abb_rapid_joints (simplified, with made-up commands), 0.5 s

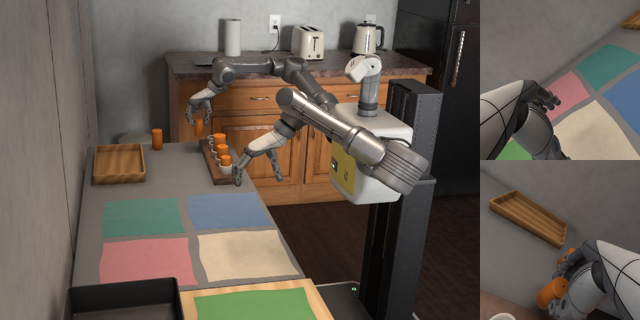R joints 18 105 -12 97 -87 59 -158, 545 -525 136, 0 0 -100, 99 -17 0, 29, tips 15 26 134, 26 71 136, 7 73 135, -11 47 60. L joints 91 89 -57 122 -91 83 -124, 492 258 224, 0 0 -100, -100 0 0, 104, tips 9 10 133, 25 -112 135, 7 -113 135, -11 -113 131. Torso joints 534. Base. Camera 862 1627 853, -21 -90 -38, -98 22 3
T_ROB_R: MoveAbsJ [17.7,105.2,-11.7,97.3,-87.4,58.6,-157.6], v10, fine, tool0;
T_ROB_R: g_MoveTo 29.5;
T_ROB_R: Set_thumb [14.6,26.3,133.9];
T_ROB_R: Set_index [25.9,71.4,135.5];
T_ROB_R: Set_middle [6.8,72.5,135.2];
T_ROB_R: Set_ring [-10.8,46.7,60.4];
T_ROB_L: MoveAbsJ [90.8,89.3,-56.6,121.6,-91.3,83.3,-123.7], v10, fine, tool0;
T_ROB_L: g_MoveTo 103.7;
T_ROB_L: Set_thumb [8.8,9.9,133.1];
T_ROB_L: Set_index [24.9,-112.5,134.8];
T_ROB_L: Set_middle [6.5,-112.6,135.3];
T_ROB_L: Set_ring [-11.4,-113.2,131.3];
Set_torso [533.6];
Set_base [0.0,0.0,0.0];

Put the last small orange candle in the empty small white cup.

T_ROB_R: MoveAbsJ [28.3,125.9,-44.7,105.1,-63.8,35.3,-172.4], v300, fine, tool0;
T_ROB_R: g_MoveTo 14.6;
T_ROB_R: Set_thumb [15.5,43.7,129.1];
T_ROB_R: Set_index [24.6,62.8,133.4];
T_ROB_R: Set_middle [6.5,64.4,132.4];
T_ROB_R: Set_ring [-10.7,46.0,60.7];
T_ROB_L: MoveAbsJ [90.7,89.2,-56.7,121.6,-91.4,83.2,-123.7], v10, fine, tool0;
Set_base [0.2,0.0,0.1];
